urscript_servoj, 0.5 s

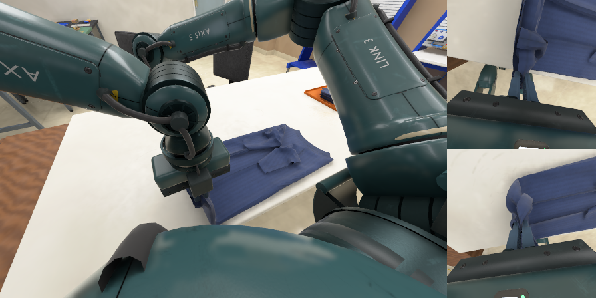R joints 120 16 -119 86 -49 80 57, 442 -55 144, -20 1 -98, -1 -100 -1, 5. L joints 130 2 -104 116 -56 64 101, 256 -54 144, 1 0 -100, -1 -100 0, 7. Torso joints 252. Base. Camera 102 -34 431, 62 -30 -72, -43 -90 0
servoj([2.0915, 0.2798, -2.0779, 1.5091, -0.8482, 1.3933, 0.9944]) # right
rq_move(242) # right
servoj([2.2723, 0.0321, -1.8226, 2.0281, -0.9840, 1.1171, 1.7580]) # left
rq_move(238) # left
set_torso([0.252])
set_base([0.000, 0.000, 0.0000])

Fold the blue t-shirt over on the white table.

servoj([2.1641, 0.3791, -2.0958, 1.5454, -0.8286, 1.4567, 0.9364]) # right
rq_move(244) # right
servoj([2.2886, -0.0553, -1.7497, 1.8733, -0.9133, 1.2018, 1.7292]) # left
rq_move(244) # left
